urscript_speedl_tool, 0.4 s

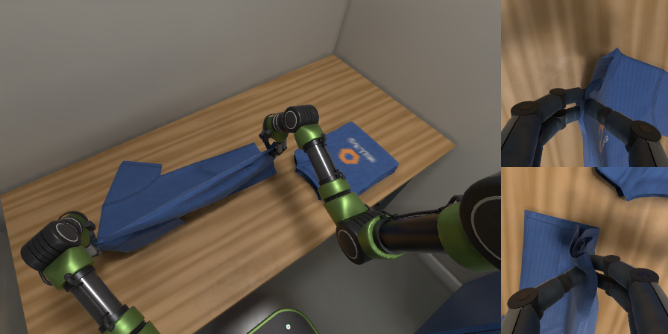R 92 782 616, -5 100 6, 72 8 -68, 0, tips 0 -6 141, 12 10 145, -12 11 145. L -409 774 267, -4 100 6, -36 -7 93, 0, tips 0 7 142, 12 -9 145, -12 -8 144. Base. Camera 1769, 2 82 57, 100 -3 0

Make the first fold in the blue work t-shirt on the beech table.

speedl(in_tool([-0.001, 0.007, 0.007, 0.01, 0.00, 0.00]), a=5) # right
rq_move(255) # right
set_thumb([0.000, 0.000, 0.000]) # right
set_index([0.000, 0.000, 0.000]) # right
set_middle([0.000, 0.000, 0.000]) # right
speedl(in_tool([-0.002, -0.010, 0.005, -0.01, 0.00, 0.00]), a=5) # left
rq_move(255) # left
set_thumb([0.000, 0.000, 0.000]) # left
set_index([0.000, 0.000, 0.000]) # left
set_middle([0.000, 0.000, 0.000]) # left
set_base([0.000, 0.000, 0.000])
